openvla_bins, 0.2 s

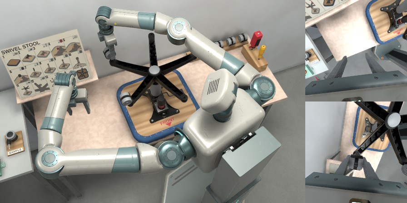R -213 -248 1701, 1 51 86, 41 78 -47, 48. L -346 47 1573, 4 49 87, 100 -8 0, 74. Base. Camera 1784, -4 -49 -87

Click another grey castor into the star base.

123 132 129 128 129 130 76 128 128 128 128 128 128 148 128 128 128
